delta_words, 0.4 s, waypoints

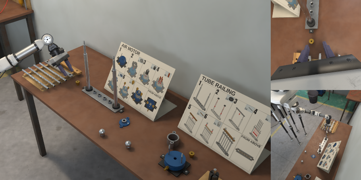R -406 1025 1625, 48 84 -26, -51 3 -86, 46. Base. Camera 1117, 0 58 81, 100 0 0

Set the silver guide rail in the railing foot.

R left 91 up 7 away 138 tipaway 5 cw 9 tipleft 9 B500500500
